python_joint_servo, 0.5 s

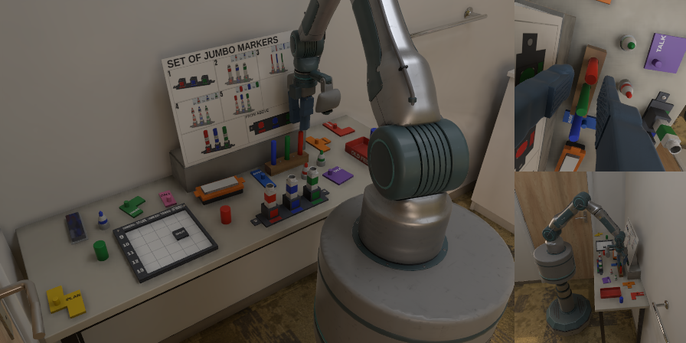R joints 31 42 97 0 40 -109, 524 -297 138, -1 0 -100, -98 20 1, 29. Torso joints 251. Base. Camera -233 610 784, 60 -56 -57, -70 -72 -2
arm.servo_j([0.542, 0.741, 1.701, -0.003, 0.707, -1.904])
arm.gripper.move(0.029)
torso.move(0.251)
base.move(0.000, 0.000, 0.000)

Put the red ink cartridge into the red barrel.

arm.servo_j([0.543, 0.752, 1.712, -0.001, 0.676, -1.906])
